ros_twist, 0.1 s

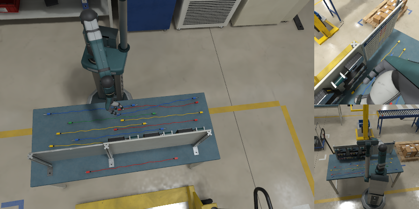R 481 250 1412, 11 72 -68, 48 -64 -60, 17, tips 15 24 125, 15 69 125, 6 43 75. Base. Camera 970 397 2802, -38 5 -92, -13 98 11

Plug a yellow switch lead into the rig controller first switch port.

twist: {linear: {x: -0.182, y: -0.095, z: -0.037}, angular: {x: -0.44, y: 0.19, z: 0.44}}
gripper: {position: 0.011}
thumb: {thumb_x: 0.000, thumb_y: 0.040, thumb_z: -0.010}
index: {index_x: 0.000, index_y: -0.040, index_z: -0.010}
middle: {middle_x: 0.000, middle_y: 0.000, middle_z: -0.011}
cmd_vel: {linear: {x: 0.000, y: 0.000}, angular: {z: 0.00}}
